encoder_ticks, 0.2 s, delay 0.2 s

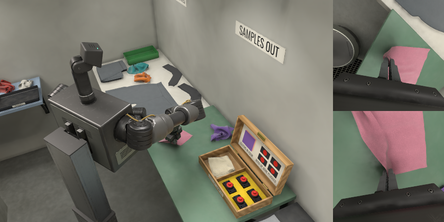R joints 74 6 -120 79 -44 -18 75, 531 -44 45, 21 15 -97, 98 -9 20, 3. L joints 16 2 -38 92 64 -92 55, 502 149 55, 26 1 -96, 95 -17 26, 5. Torso joints 927. Base. Camera -523 -954 1376, 59 53 -61, 61 -79 -9
2895,2119,679,2941,1550,1841,2901,3,2227,2076,1612,3091,2774,1001,2672,5,927,0,0,2048

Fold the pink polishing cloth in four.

2901,2126,685,2973,1538,1825,2918,42,2231,2095,1584,3109,2785,983,2689,42,927,0,0,2048
